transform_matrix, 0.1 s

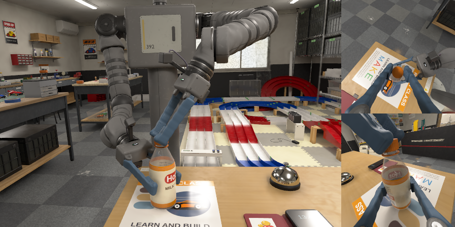R 675 -6 764, 75 59 -30, 62 -78 0, 60. L 672 -11 883, 14 -56 -82, -97 -25 0, 32. Camera 1216 2 1049, -98 2 -21, 3 100 -3
right matrix: 0.239 0.620 0.747 0.675 0.188 -0.785 0.591 -0.006 0.953 -0.001 -0.304 0.764; gripper: 0.060
left matrix: 0.204 -0.969 0.138 0.672 -0.793 -0.246 -0.557 -0.011 0.574 0.004 -0.819 0.883; gripper: 0.032

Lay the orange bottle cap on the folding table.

right matrix: 0.241 0.621 0.746 0.675 0.189 -0.784 0.591 -0.006 0.952 -0.001 -0.306 0.764; gripper: 0.055
left matrix: 0.319 -0.922 0.219 0.673 -0.754 -0.386 -0.531 -0.010 0.574 0.004 -0.819 0.883; gripper: 0.027
